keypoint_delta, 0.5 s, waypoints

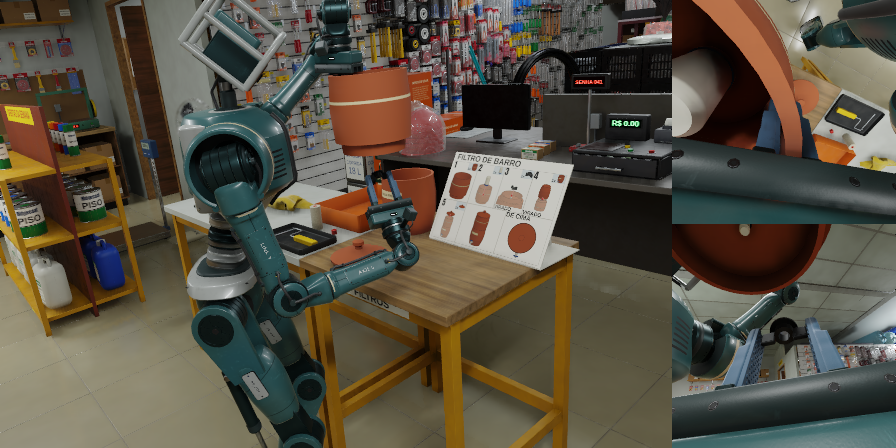R 74 326 1331, -18 -81 55, 97 -4 26, 45. L -3 133 1340, -5 100 3, -78 -6 62, 8. Base. Camera 643, -3 31 95, 99 11 0

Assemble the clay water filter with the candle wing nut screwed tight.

R489500506525478472509469435 L495494504516501486503498497 B500500500
